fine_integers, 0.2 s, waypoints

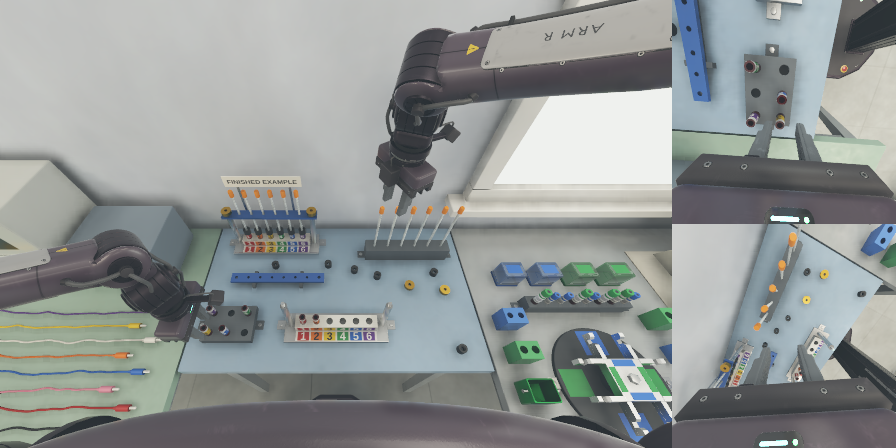R 515 -123 1163, 0 1 -100, -86 -50 0, 38. L 325 315 950, 0 0 -100, -100 0 0, 33. Base. Head 0 52. Camera 130 3 1583, 61 0 -79, 0 -100 0
51507,-12313,116260,-27194,15612,17,3790,32495,31478,94992,22176,-22239,8,3250,0,0,0,-4,9069

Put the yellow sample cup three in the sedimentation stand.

51554,-12358,116213,-27192,15607,34,3790,33186,32559,93812,22211,-22273,10,3250,1,-6,-2,0,9071
